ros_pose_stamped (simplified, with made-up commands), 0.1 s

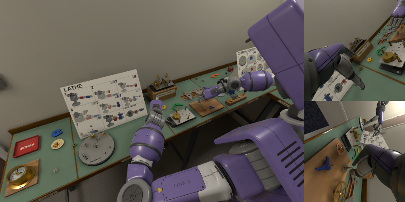R 542 -142 58, 59 7 -80, -2 100 7, 5, tips 15 32 125, 16 61 126, 6 44 74, -10 40 66. L 527 205 118, 42 -19 -89, -75 48 -45, 96, tips 15 12 123, 24 -105 124, 6 -106 125, -10 -40 66. Base. Camera 31 498 713, 66 -34 -67, -46 -89 0
right_pose: {position: {x: 0.5420, y: -0.1415, z: 0.0578}, orientation: {x: 0.004, y: 0.949, z: 0.037, w: 0.312}}
right_gripper: {position: 0.0051}
right_thumb: {thumb_x: 0.0151, thumb_y: 0.0322, thumb_z: 0.1246}
right_index: {index_x: 0.0158, index_y: 0.0610, index_z: 0.1259}
right_middle: {middle_x: 0.0063, middle_y: 0.0437, middle_z: 0.0739}
right_ring: {ring_x: -0.0098, ring_y: 0.0402, ring_z: 0.0660}
left_pose: {position: {x: 0.5266, y: 0.2046, z: 0.1182}, orientation: {x: -0.471, y: 0.850, z: -0.189, w: 0.141}}
left_gripper: {position: 0.0960}
left_thumb: {thumb_x: 0.0151, thumb_y: 0.0123, thumb_z: 0.1230}
left_index: {index_x: 0.0239, index_y: -0.1054, index_z: 0.1243}
left_middle: {middle_x: 0.0061, middle_y: -0.1062, middle_z: 0.1253}
left_ring: {ring_x: -0.0098, ring_y: -0.0399, ring_z: 0.0659}
base: {forward: 0.0000, left: 0.0000, turn_left: 0.000}

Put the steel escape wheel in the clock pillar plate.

right_pose: {position: {x: 0.5419, y: -0.1414, z: 0.0478}, orientation: {x: 0.004, y: 0.949, z: 0.038, w: 0.312}}
right_gripper: {position: 0.0053}
right_thumb: {thumb_x: 0.0152, thumb_y: 0.0320, thumb_z: 0.1247}
right_index: {index_x: 0.0157, index_y: 0.0612, index_z: 0.1259}
right_middle: {middle_x: 0.0063, middle_y: 0.0439, middle_z: 0.0740}
right_ring: {ring_x: -0.0096, ring_y: 0.0401, ring_z: 0.0659}
left_pose: {position: {x: 0.5265, y: 0.2047, z: 0.1177}, orientation: {x: -0.471, y: 0.850, z: -0.188, w: 0.141}}
left_thumb: {thumb_x: 0.0150, thumb_y: 0.0120, thumb_z: 0.1231}
left_index: {index_x: 0.0235, index_y: -0.1056, index_z: 0.1243}
left_middle: {middle_x: 0.0055, middle_y: -0.1062, middle_z: 0.1253}
left_ring: {ring_x: -0.0098, ring_y: -0.0399, ring_z: 0.0658}
base: {forward: 0.0001, left: 0.0001, turn_left: 0.000}
